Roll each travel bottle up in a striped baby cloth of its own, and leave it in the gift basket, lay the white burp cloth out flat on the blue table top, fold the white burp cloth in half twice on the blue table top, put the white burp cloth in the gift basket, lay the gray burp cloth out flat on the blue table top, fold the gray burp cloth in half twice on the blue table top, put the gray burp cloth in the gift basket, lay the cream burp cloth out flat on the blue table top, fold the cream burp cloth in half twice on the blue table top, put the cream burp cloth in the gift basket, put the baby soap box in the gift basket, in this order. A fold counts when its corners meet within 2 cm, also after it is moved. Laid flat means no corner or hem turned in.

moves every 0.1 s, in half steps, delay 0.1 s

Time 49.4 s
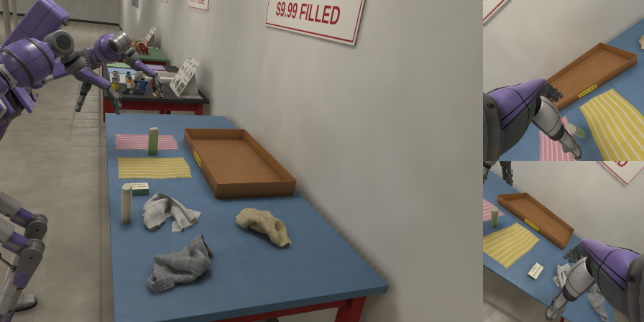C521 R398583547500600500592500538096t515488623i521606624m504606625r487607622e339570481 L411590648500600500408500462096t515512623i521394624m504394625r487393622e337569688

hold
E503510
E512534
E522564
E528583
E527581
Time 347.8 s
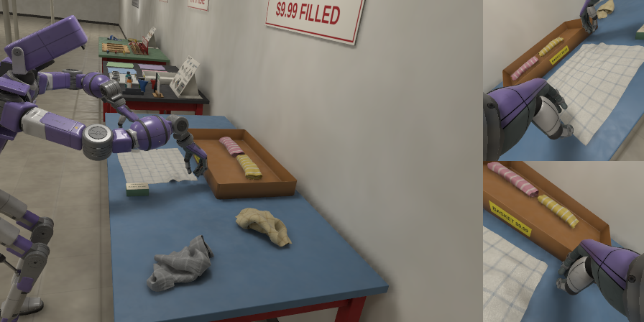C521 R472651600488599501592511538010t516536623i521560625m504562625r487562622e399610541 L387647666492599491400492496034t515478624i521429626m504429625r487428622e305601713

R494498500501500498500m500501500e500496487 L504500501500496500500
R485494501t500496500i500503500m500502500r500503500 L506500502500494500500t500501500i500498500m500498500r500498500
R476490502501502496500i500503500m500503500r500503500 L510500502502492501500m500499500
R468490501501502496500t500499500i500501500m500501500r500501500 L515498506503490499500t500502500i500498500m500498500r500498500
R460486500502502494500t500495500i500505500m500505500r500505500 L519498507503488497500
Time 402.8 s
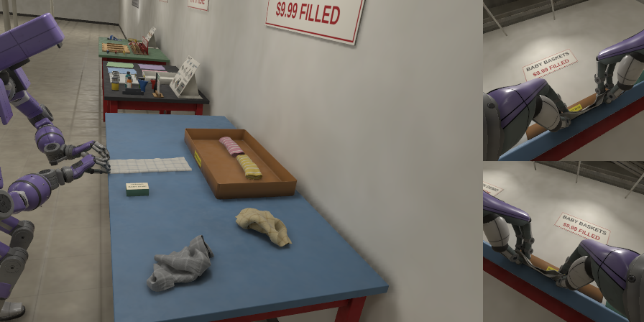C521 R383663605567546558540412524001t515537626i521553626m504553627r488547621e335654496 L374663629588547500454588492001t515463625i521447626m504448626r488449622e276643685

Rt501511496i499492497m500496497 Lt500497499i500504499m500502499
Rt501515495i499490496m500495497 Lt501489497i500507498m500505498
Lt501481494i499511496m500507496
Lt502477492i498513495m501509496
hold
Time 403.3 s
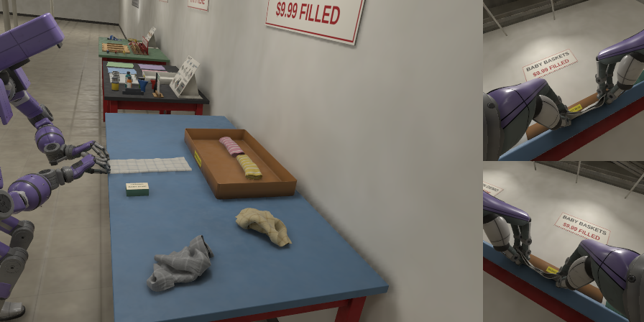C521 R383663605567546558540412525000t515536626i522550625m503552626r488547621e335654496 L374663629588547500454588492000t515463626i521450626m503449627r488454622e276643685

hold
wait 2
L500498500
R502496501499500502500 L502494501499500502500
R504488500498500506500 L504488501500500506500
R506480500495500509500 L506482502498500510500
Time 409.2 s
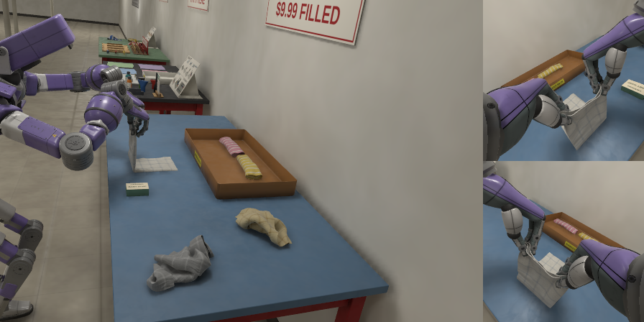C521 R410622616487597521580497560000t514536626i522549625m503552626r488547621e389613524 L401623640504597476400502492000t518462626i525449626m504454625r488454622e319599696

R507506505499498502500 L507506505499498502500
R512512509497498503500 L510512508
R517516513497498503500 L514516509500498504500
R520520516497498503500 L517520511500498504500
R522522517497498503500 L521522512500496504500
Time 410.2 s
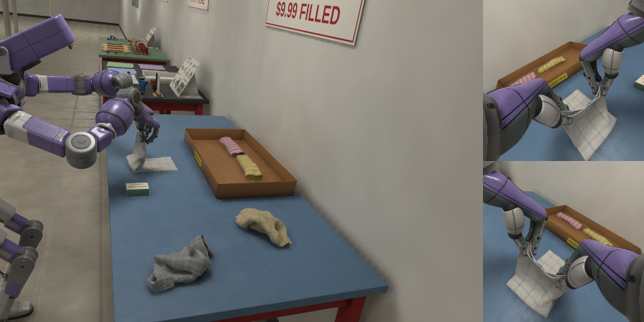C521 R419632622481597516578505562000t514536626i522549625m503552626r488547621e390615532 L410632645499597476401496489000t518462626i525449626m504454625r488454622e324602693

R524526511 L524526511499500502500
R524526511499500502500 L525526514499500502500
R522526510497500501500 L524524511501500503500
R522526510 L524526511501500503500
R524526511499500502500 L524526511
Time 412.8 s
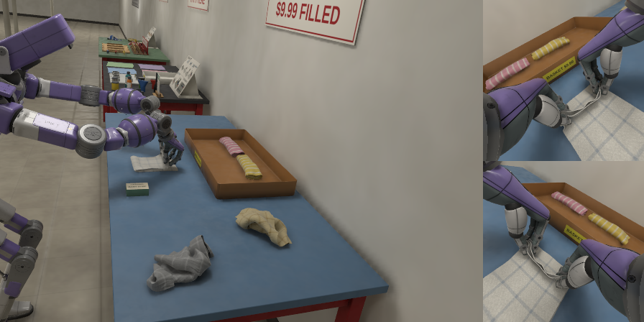C521 R442657632475596508579516560000t514536626i522549625m503552626r488547621e388615556 L433657655488597477402484487000t518462626i525449626m504454625r488454622e341609677

R509512505494502500500t502516495 L509514503505498504500r500499500
R506508502t501511496i499498499m501499498r499504501 L507508503t499485494i496508497m500499499r499495500
Rt501502498i499508501m501506499r499511501 Lt498498497i497498499m500490500r500493499
Rt501496498i499514500m500511499r500516501 L500500500500498500500t498508499i497492499m500484501r500482502
R500502500t501494499i500514501m500511500r501511500 Lt499510499i499485500m501485500r500487500
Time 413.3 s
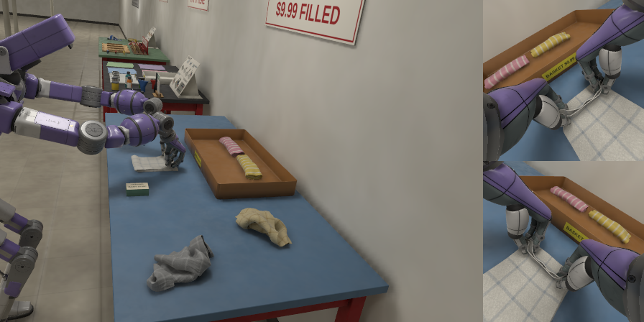C521 R443659633475597505579517559009t515534625i521557626m504560625r487560622e387614559 L434659656486597479403483485007t515465624i522444625m504442625r487440623e343609674

Ri500514499r501507500 Li499488499r500491500
Rt500497500i500505499m500502500 Lt500504500i499495500m500497500r500498499
Ri500500499 Lt500500501
Ri500498500
Lt500499500
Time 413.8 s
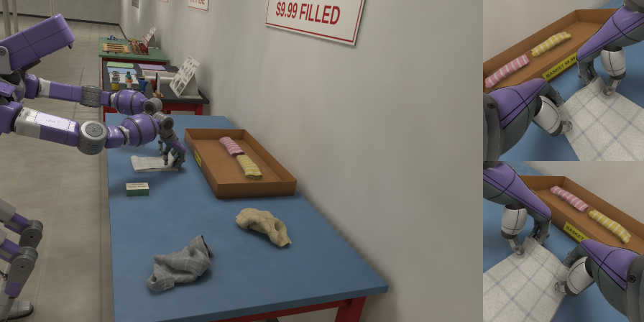C521 R443659633475597505579517559019t515530624i521564625m504564625r488564622e387614559 L434659656486597479403483485019t515470625i521436625m504436625r487436622e343609674

R502500501
R506500502 L506500502501500498500
R509498503501500496500 L509500503
R513500505504500495500 L513500505500500496500
R515502506 L514500507500500494500
R517502506504502495500 L518502509501500492500
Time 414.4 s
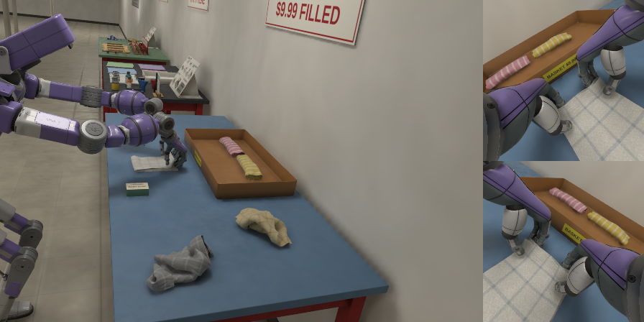C521 R446659634477597507579515559019t515530624i521564626m504564625r488564622e387613561 L436659657489597479402486485019t515470624i521436625m504436625r487436622e343609673

R518500509505500491500 L521502508501500492500
R521502508505500491500 L519502507501500492500
R519502507505500493500 L517502506503500491500
R511500504504500495500 L511502506502500494500
hold
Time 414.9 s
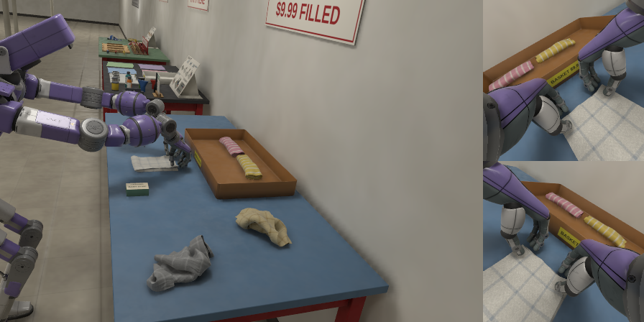C521 R450660636483598511580508559019t515530624i521564626m504564625r488564622e386612563 L441660659496598480401493485019t515470624i521436625m504436625r487436622e344610671

hold
hold
R501490498t500499500i500501500m500501500r500501500 L499490502501500498500t500501500m500499500r500499500
R502480494501500498500t500497500i500503500m500503500r500503500 L499478504t500503500i500498500m500497500r500497500
R504466489503500497500 L496464505500500496500t500503500i500497500r500497500
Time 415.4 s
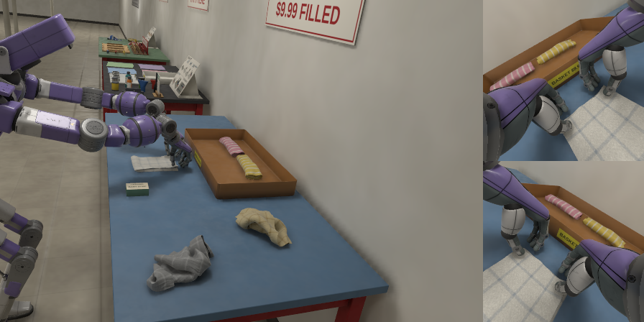C521 R451658636483598511580507559020t515529624i521564626m504564625r488565622e387612562 L441658659497598480401494485020t515470624i521436625m504436625r487435622e344609672

R505456481504500495500 L494456504500500494500
R503450469502502494500t500498500i500502500m500502500r500502500e515494448 L492458499502500494500t500504500i500497500m500497500r500497500
R500450455501502492500t500498500i500502500m500502500e515498431 L486466493505498498500t500503500
R491460443501502492500t500497500i500503500m500503500r500502500e513506419 L477478483507496498500t500504500i500496500m500496500r500496500e482486525
R483468438501504492500r500502499 L468482477507496498500t500502500i500498500m500498500r500498500
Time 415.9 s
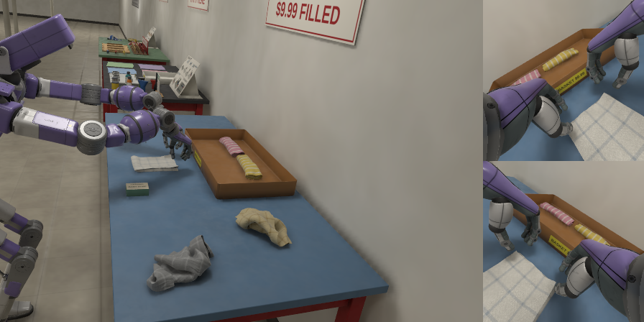C521 R451647628490599513581500559028t515526624i521568626m504568625r488569622e390612547 L439649659500599483401498484029t515475624i521431625m504431625r487431622e340606678

R476472433499504491500t500498500i500502500m500502500 L463486473504496500500t500503500i500497500m500497500r500497500
R471474434498504493500t500498500i500502500m500502500r500502500 L461490473504496500500
R470480438498504495500 L461494473504496500500t500503500i500497500m500497500r500497500
R471480436498506493500t500498500i500502500m500502500r500502500 L459494472506496500500
R468482437498506493500i500501500m500501500 L461494473506494502500t500503500i500497500m500497500r500497500
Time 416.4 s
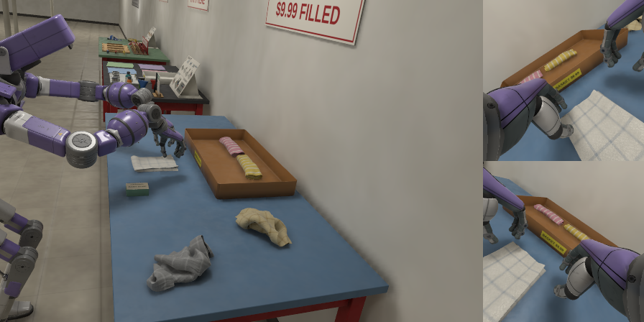C521 R445640611498599513583495555034t515523624i521571626m504571625r488571622e389615526 L429646652503599488402500480037t515479624i521427625m504427625r487426622e335605684

R468482437498504495500t500498500i500501500m500501500r500502500 L464496472504494501500
R468480437498504495500i500501500m500501500 L466498472504496501500t500503500i500497500m500498500r500497500
R468480437498506495500t500498500i500502500m500502500r500502500 L467500473504496501500m500498500e496494505
R467480439498506495500 L469502474504496501500t500503500i500498500m500498500r500498500e499492502
R466480436498506495500t501498500i500502500m500502500r500502500 L471502474506494502500i500498500m500498500r500498500
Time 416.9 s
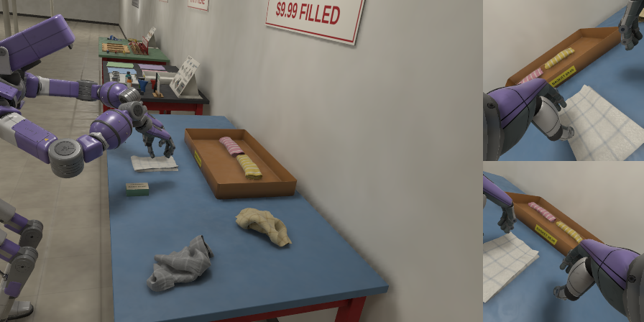C521 R437635594505599512586490550038t514520624i521574626m504574625r488574622e384614509 L420645645503600492403501475044t515483624i521423625m504423625r487423622e333604686

R464482437498506495500 L472504472503494503500
R463482439498506495500t500498500m500502500r500502500 L473506471503494503500t501502500i500498500m500498500r500498500
R462482441498506495500i500501500m500501500 L473508471504496501500
R460484440498506495500t500498500i500502500m500501500r500502500e465476438 L474510471506496502500t500502500i500498500m500498500r500498500
R460484442497506497500m500501500 L476510474503494503500
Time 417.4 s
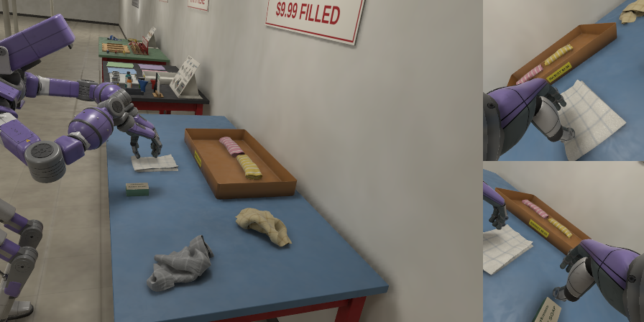C521 R427630578511599510588486546043t515518624i521576626m504576625r488576622e376610492 L412646638501600496404500471050t515485624i521421625m504421625r487420622e334606685

R460484440497506497500t500498500 L476510474503494503500t500502500
R464488448499506497500t500499500m500501500r500501500 L479510475503494503500i500499500m500499500r500499500
R467492456499504497500t500499500i500501500 L482512479503496503500
R474494467499504497500 L487510482501496503500
R482494479 L492508488
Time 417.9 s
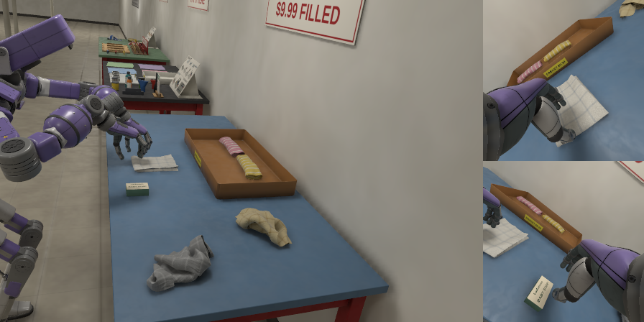C521 R417627563516599507589483541046t515516624i521577626m504577625r488578621e366604480 L406649631499600499406499466053t515487624i521419625m504419625r487419622e336607683

R492496488
hold
hold
hold
R505502510i500499500
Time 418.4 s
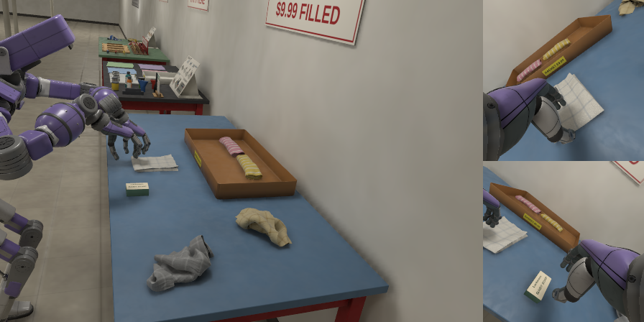C521 R416626562516599507590483541046t515516624i521578626m504577625r488578621e364603478 L406650631499600499406498465053t515487624i521419625m504419625r487419622e336608682

R509502521t500501500r500499500
R516504532499498502500t500506500i500497500m500499500
R521506542500498504500t500502500m500498500r500498500
R526508550500496504500t500503500i500497500r500497500
R530510558499496504500t501508499i500495499m500497500r500496500
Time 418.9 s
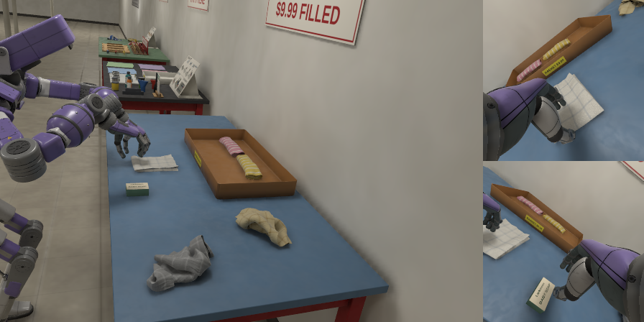C521 R421628572513599507589485543040t515520624i521574626m504575625r488575622e373608488 L406650631499600499406498465053t515487624i521419625m504419625r487419622e336608682

R530514562499496504500t500499500i500499500m501500500
R528514562500498504500t500504500i500497500m500498500r500497500
R528516562500498504500t499499500i500499500m500498500e533510559
R528516562499496504500t500502500m500499500r500497500
R530518562499496504500t500507498i500496499m500498499
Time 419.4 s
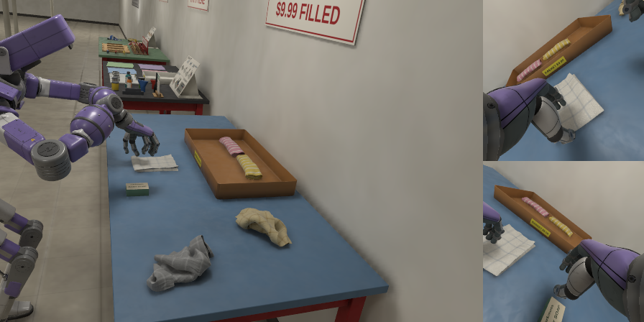C521 R428631587508599507589490545034t515523624i521571625m504573625r488571621e383612504 L406650631499600499406498465053t515487624i521419625m504419625r487419622e336607682

R528520562500496504500t500503500i500497500m500495500r500497500
R528520562500498504500
R528522562499498504500t500500501i500498501m500496501r500497500
R528524562499498504500t500500501i500499500m500501500
R526524561500498504500t501506499i500496499m500499499r500497500
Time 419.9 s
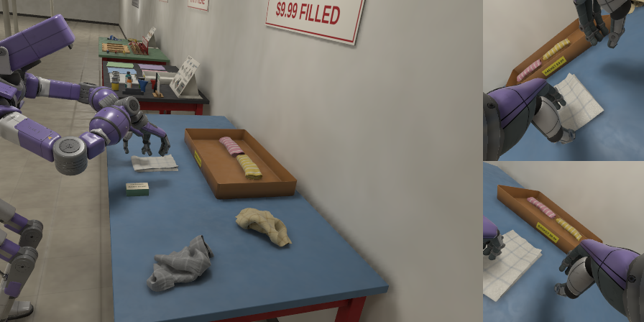C521 R435637603503600506588494548026t515527624i521567625m504568625r488567621e388615521 L406650631499600499406498465053t515487624i521419625m504419625r487419622e336608682

R524524560501498503500t500501500i500499500m500499500
R522524562499498502500t500504499i500497500m500497500r500497500
R523526560499498504500t499500500i500500501m500499500
R523530560499496504500t500503500i500496500m500495500r500497500
R522532555499498504500
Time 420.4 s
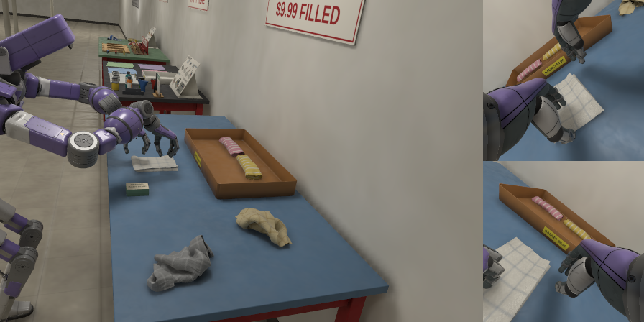C521 R441644619499600505587499550019t515531624i521564626m504565625r488563621e390615538 L406650631499600499406498465053t515487624i521419625m504419625r487419622e336608682

R522538555499498502500t500503501i500495500m500496501r500496500
R522544549t500499500i500499500m499500500
R521550540502500501500t500504499i500496499m500498499
R517552523t500502500i500498500m500497500e493508530
R509550510500500500500t500504499i500498499m500498499
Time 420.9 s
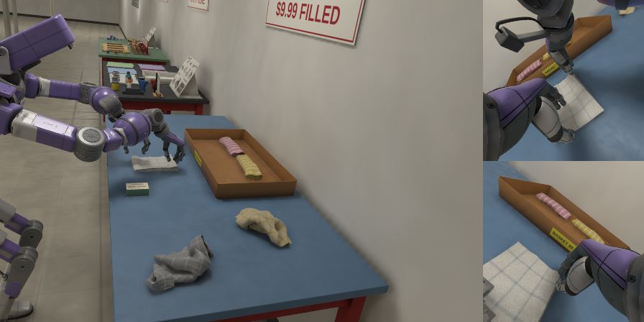C521 R447656630497600504586501550010t515535624i521558625m504561625r488559621e388617552 L406650631499600499406498465053t515487624i521419625m504419625r487419622e336608682

R504540501t501509497i500495498m500497499
R501528498t500500501i500501500m500499500
R501514498t500501500i500500501r500495500
Rt500506498i500497499m500498499
Rt501513495i499492497m500496498r500495500
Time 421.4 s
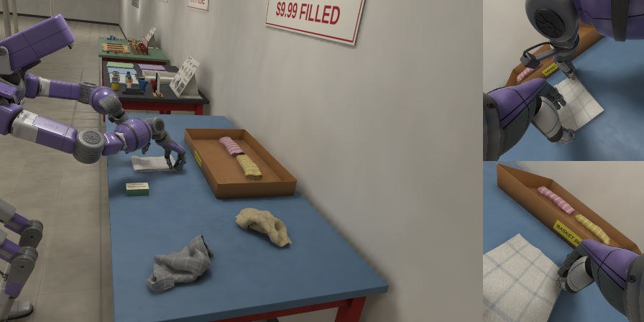C521 R447662630497600504586500551000t516542622i521554624m504558624r488555622e387619552 L406650631499600499406498465053t515487624i521419625m504419625r487419622e336608682

Rt501508497i500495498m500497499
Rt500504499
R500504500t501502500i500497500
R500506500t500501500i500498500m500501501
R500508500t500499501i500499500r500499500
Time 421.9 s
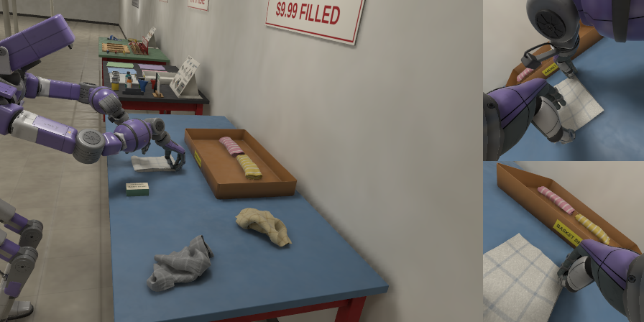C521 R447662630497600504586500551000t515543622i521554624m504556624r488553622e387619552 L406650631499600499406498465053t515487624i521419625m504419625r487419622e336607682

R500510500t500498501
R500512500t500498501i500501501r500499500
Rt500498501r500499500
Rt500497501m500501501
Rr500499500
hold
R498510499
hold
hold
Rt500498501
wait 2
R498504499r500499500
R498494499
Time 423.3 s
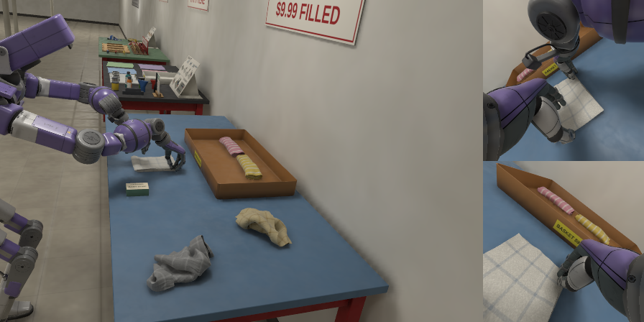C521 R447662631497600505586500551000t515540624i521553625m504555624r488551622e387619552 L406650630499600499406498465053t515487624i521419625m504419625r487419622e336608682

R500478500
R500462500
R499450497t500498500i500501500r500502500
R496446492t500497500i500503500m500502500r500506500
R494448481501500498500t500496500i500505500m500504500r500509500
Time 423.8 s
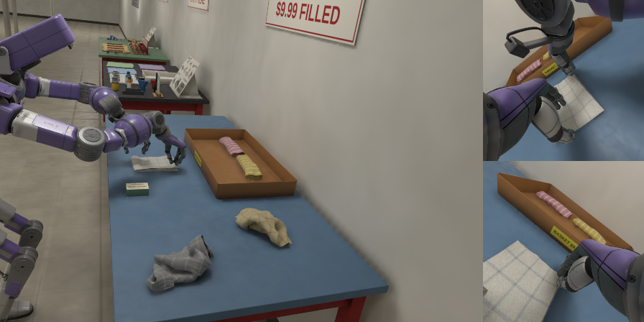C521 R447653630497600504586500550004t515537624i521555625m504557625r488553621e389616551 L406650631499600499406498465053t515487624i521419625m504419625r487419622e336607682

R491454471m500503500
R489462460501502498500t500497500i500503500m500503500r500505500
R487468455501502496500t500497500i500502500r500503500
R484474451501502496500
R484478451501502498500i500502500r500502500e501496445
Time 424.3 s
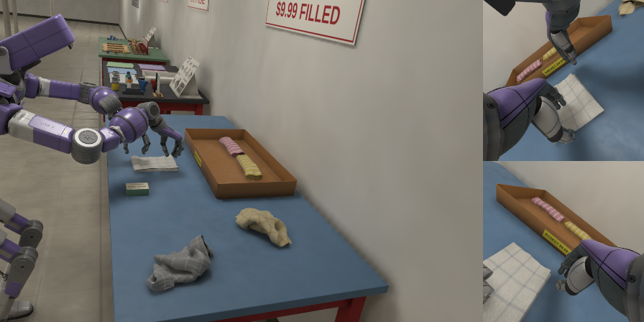C521 R444643620501600506587497549013t515533624i521560625m504561625r488561621e390615539 L406650631499600499406498465053t515487624i521419625m504419625r487419622e336608682

R485484449499502497500
R483486447500502496500m500501500
R484492451
R488494457501502498500
R492498469
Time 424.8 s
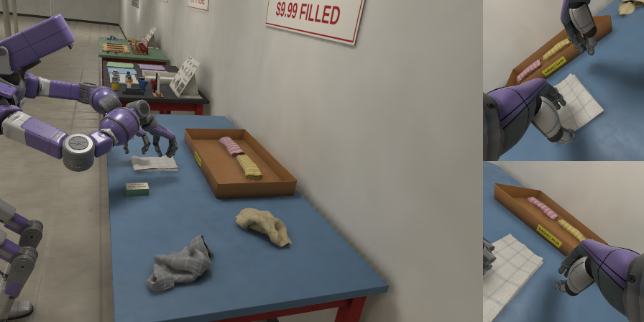C521 R440639607504600506588494548015t515532624i521562625m504562625r488562621e389615525 L406650631499600499406498465053t515487624i521419625m504419625r487419622e336608682

R493498478
R496498488500500500500
R500500496
hold
hold
hold
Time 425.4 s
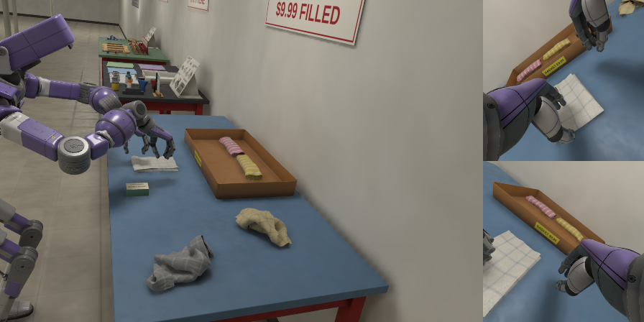C521 R439639604504600506588493547015t515532624i521562625m504562625r488562621e388616522 L406650631499600499406498465053t515487624i521419625m504419625r487419622e336607682

R496496494t500499500i500501500m500501500r500501500
R494494487501500498500t500498500i500502500m500502500r500502500 L498502499
R489490477 L499502497502498501500
R485488471501502498500t500497500i500502500m500503500r500502500 L499504497
R482484463501502498500r500502500
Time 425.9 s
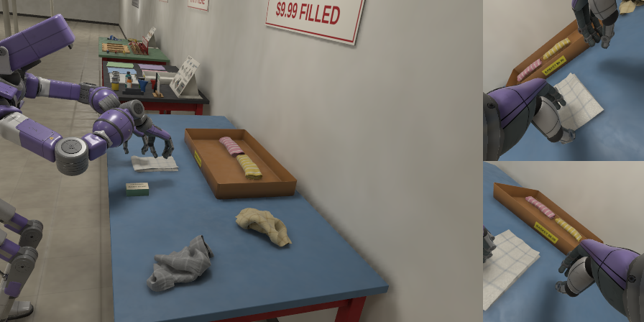C521 R437637600506600506588492547019t514530624i521564625m504564625r488564621e387615518 L406650630498600500407498465053t515487624i521419625m504419625r487419622e337608682

R479484458501502498500t501497500i500503500m500503500r500503500 L498506499
R477482457501502496500 L499506497500498500500
R477484457500502496500t500497500i500503500m500502500r500503500 L499508497
R477484457499502497500 L500508500
R477486457501502498500t500497500i500503500m500503500r500503500e483486455 L500510500e499498502
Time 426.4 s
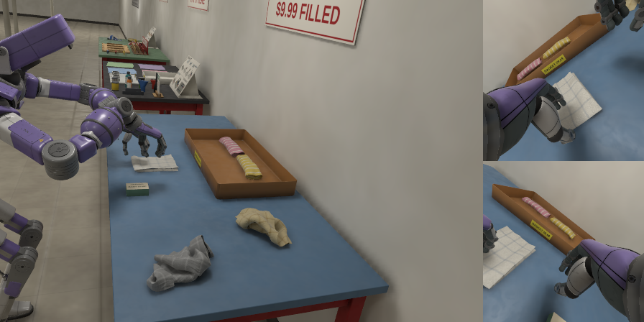C521 R432633588509599507588489545027t515526624i521568625m504568625r488569622e383614506 L405652630498600500407498464053t515487624i521419625m504419625r487419622e337609681

R476486457501502498500 L500510500
R476486455501502498500t500497500i500503500m500503500r500502500 L500508500
R476486455499502497500 L500512500
R476488457499502497500t500497500i500502500m500502500r500502500 L500512500
R474490456501502498500 L500514500
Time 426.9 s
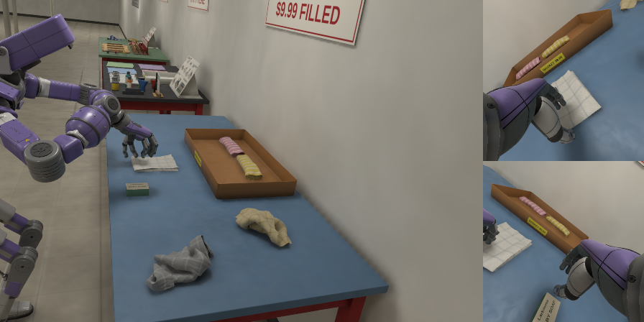C521 R425629577512599507589486543034t515522624i521571625m504571625r488572622e377611494 L405655630498600500407498464053t515487624i521419625m504419625r487419622e337609681

R474490456501502498500t500497500i500502500m500502500r500503500 L500516500
R473490458501502498500t500498500 L500518500
R475490459501502498500t500498500i500502500m500502500r500502500 L500518500
R478492462499502497500 L500516500
R480494467499502497500t500499500i500502500m500502500r500501500 L500514500
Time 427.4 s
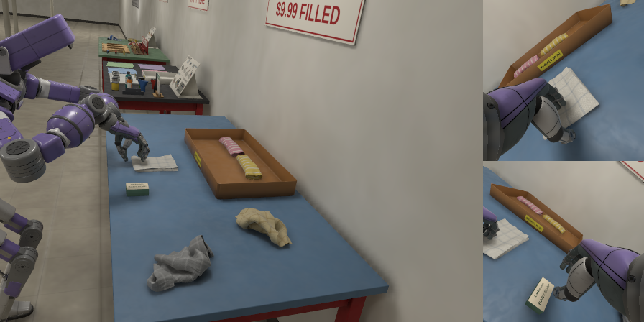C521 R418627565515599507589484542040t515519624i521574625m504574625r488575622e369606483 L405660630498600500407498464053t515487624i521419625m504419625r487419622e336612681

R484496475501502498500 L500512500
R487498482 L500508500
hold
L500502500
R500500500
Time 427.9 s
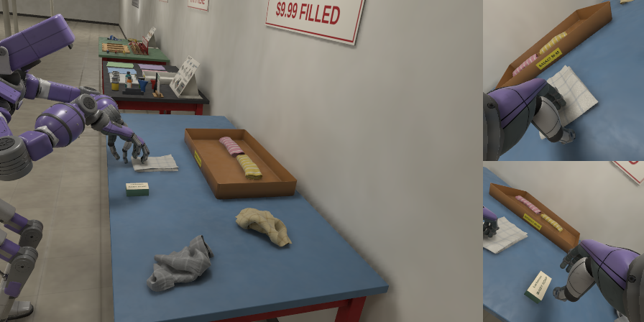C521 R416626562515599507590483541041t515519624i521575625m504575625r488575622e364604479 L406661630498600500407498464053t515487624i521419625m504419625r487419622e336613681

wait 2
L500502500
L500504500
L500504500
L500504500
L500506500
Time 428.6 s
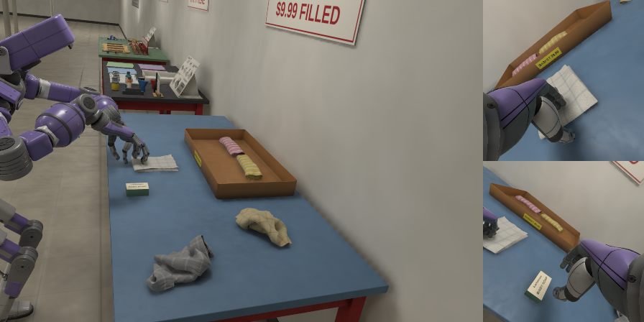C521 R416626562515599507590483541041t515519624i521575625m504575625r488575622e364604479 L405662630498600500407498464053t515487624i521419625m504419625r487419622e336613681

L500506500
L500506500
hold
hold
Lm501499500
L496504499
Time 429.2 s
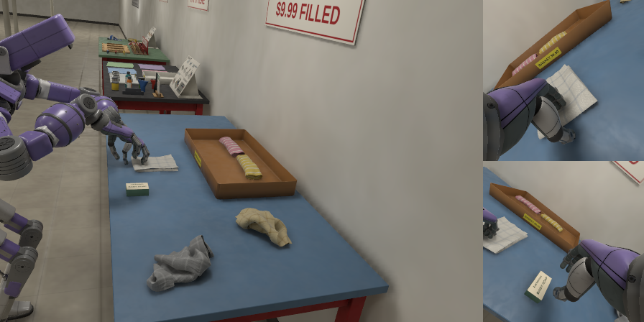C521 R416626562515599507590483541041t515519624i521575625m504575625r488575622e364604479 L406663630499600500407499464053t515487624i521419625m504419625r487419622e336614681

L491504497i501499500
L485504494
L481504493
L479504492500500500500i500501500
L476504491
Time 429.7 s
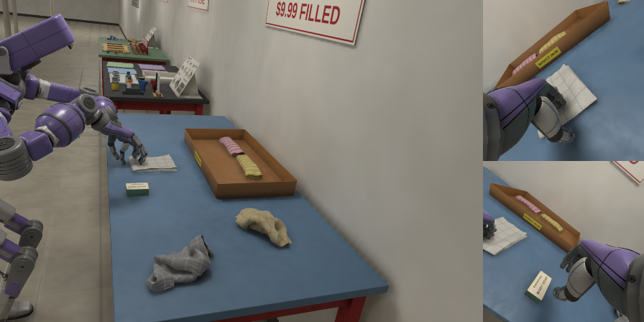C521 R416626562515599507590483541041t515519624i521575625m504575625r488575622e364604479 L402663628499600500407499464055t515487624i522417625m505418625r487419622e335614681

L474504490
L474504488i499502500m499501500
L474504488m499501501
L476506491
L476506491i500502500
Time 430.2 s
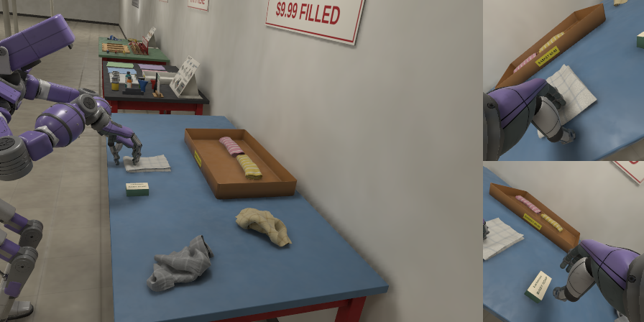C521 R416626562515599507590483541041t515519624i521575625m504575625r488575622e364604479 L396663626500600500407500464055t515487624i521418625m504417625r487419622e334616682

L474506490m500502500
L474506490499500502500
L474506490
L474504490m500502500
L474504490499500502500
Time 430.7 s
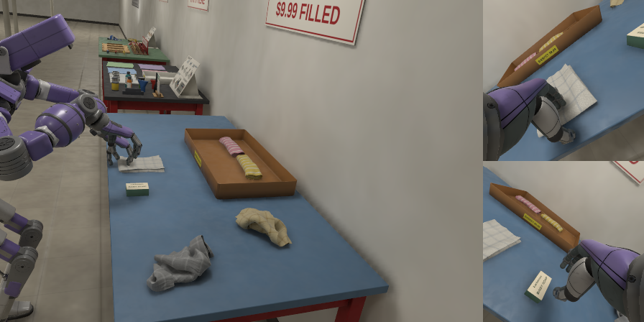C521 R416626562515599507590483541041t515519624i521575625m504575625r488575622e364604479 L389663623500600500407500464054t515487624i521419625m504418625r487419622e333617682

L476506491
L476506491501500498500
L474508490504500489500m501502500
L474512490508500479500
L476512491512500474500i501501500
